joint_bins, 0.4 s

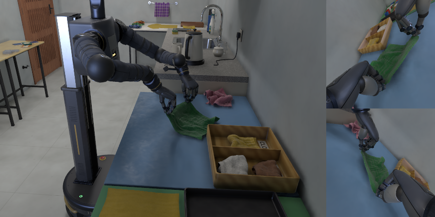R joints 92 63 -116 134 36 -56 74, 430 -187 108, 0 0 -100, 95 30 0, 0, tips 14 41 125, 18 49 125, 3 51 126, -12 47 121, -28 49 109. L joints 54 26 -66 102 47 -66 20, 520 -8 90, 1 -1 -100, -68 74 -1, 0, tips 14 -37 125, 19 -52 126, 4 -51 126, -13 -47 122, -28 -49 109. Torso joints 687. Base. Camera 558 -1333 670, -11 89 -43, 99 14 2

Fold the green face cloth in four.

136 132 130 132 140 128 117 1 128 128 128 128 128 128 128 128 128 128 128 128 128 128 128 130 131 132 142 126 116 141 0 128 128 128 128 128 128 128 128 128 128 128 128 128 128 128 128 128 128 128
